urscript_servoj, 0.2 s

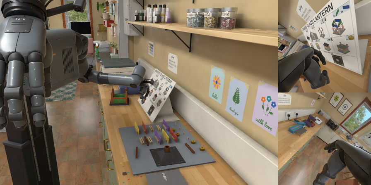R joints 62 114 -44 97 -100 91 -117, 479 -500 529, -1 0 -100, 50 -87 0, 96, tips 17 -13 122, 29 106 123, 6 107 125, -18 107 121. L joints -25 38 6 118 2 -100 88, 317 540 152, -12 0 -99, -2 -100 0, 7, tips 17 -30 107, 25 -63 109, 6 -44 75, -13 -40 66. Torso joints 848. Base. Camera 740 -762 660, -31 89 -32, 94 33 0
servoj([1.0816, 1.9856, -0.7620, 1.6987, -1.7512, 1.5865, -2.0464]) # right
rq_move(0) # right
set_thumb([0.017, -0.013, 0.122]) # right
set_index([0.029, 0.106, 0.123]) # right
set_middle([0.006, 0.107, 0.125]) # right
set_ring([-0.018, 0.107, 0.121]) # right
servoj([-0.4344, 0.6679, 0.1132, 2.0652, 0.0378, -1.7390, 1.5320]) # left
rq_move(236) # left
set_thumb([0.017, -0.030, 0.107]) # left
set_index([0.025, -0.063, 0.109]) # left
set_middle([0.006, -0.044, 0.075]) # left
set_ring([-0.013, -0.040, 0.066]) # left
set_torso([0.848])
set_base([0.000, 0.000, 0.0000])

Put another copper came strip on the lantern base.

servoj([-0.3792, 0.6677, -0.0233, 2.1058, -0.0016, -1.7238, 1.5393]) # left
rq_move(237) # left
set_ring([-0.013, -0.040, 0.067]) # left
